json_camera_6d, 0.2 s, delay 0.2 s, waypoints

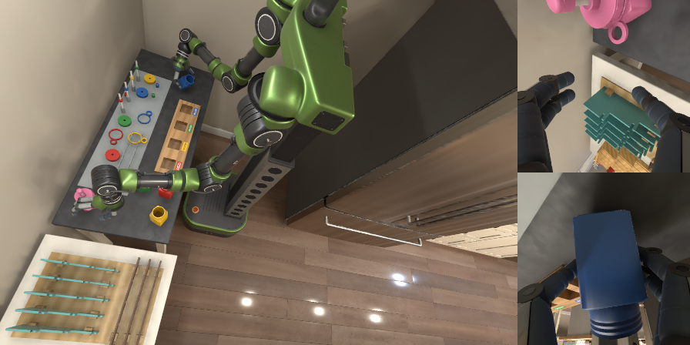R -414 -498 1386, -5 66 75, 64 -55 53, 51, tips 0 -32 144, 12 36 147, -12 37 146. L -605 148 882, -82 42 39, 56 43 71, 70, tips 0 44 146, 12 -43 147, -12 -43 147. Base. Camera 2012, 33 -40 -85
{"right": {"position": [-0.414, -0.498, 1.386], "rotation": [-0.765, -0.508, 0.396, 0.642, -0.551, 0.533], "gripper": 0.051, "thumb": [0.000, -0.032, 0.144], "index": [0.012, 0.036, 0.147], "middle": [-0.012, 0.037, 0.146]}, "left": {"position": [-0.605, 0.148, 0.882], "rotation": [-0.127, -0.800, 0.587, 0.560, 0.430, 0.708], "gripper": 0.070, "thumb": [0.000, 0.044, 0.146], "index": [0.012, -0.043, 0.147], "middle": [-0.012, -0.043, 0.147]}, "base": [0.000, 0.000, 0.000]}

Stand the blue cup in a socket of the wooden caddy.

{"right": {"position": [-0.432, -0.501, 1.380], "rotation": [-0.573, -0.232, 0.786, 0.808, -0.324, 0.493], "gripper": 0.036, "thumb": [0.000, -0.021, 0.142], "index": [0.012, 0.024, 0.145], "middle": [-0.012, 0.028, 0.146]}, "left": {"position": [-0.606, 0.149, 0.883], "rotation": [-0.127, -0.800, 0.586, 0.558, 0.431, 0.709], "gripper": 0.070, "thumb": [0.000, 0.044, 0.146], "index": [0.012, -0.043, 0.147], "middle": [-0.012, -0.043, 0.147]}, "base": [0.000, 0.000, 0.000]}
